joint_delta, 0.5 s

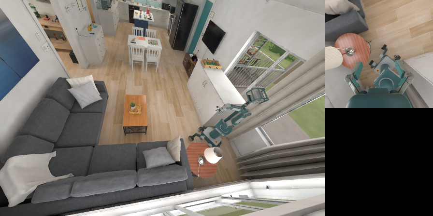R joints 133 -7 92 0 74 6, -268 -304 1248, -23 -25 -94, -66 75 -3, 70. Base. Camera -216 -1739 2464, -37 50 -78, 63 76 18

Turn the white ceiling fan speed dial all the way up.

B481499512
